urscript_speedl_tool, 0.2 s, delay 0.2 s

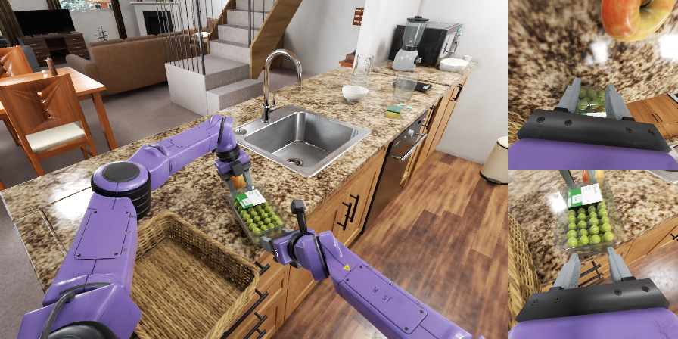R 55 541 480, -35 60 72, 90 -1 44, 51. L -38 536 670, 26 96 -6, 87 -21 46, 46. Camera 1510, 0 56 83, 100 0 0

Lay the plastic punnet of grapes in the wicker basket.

speedl(in_tool([0.124, -0.024, -0.102, 0.04, -0.07, -0.02]), a=5) # right
rq_move(117) # right
speedl(in_tool([-0.037, 0.001, -0.160, 0.00, 0.02, -0.03]), a=5) # left
rq_move(131) # left
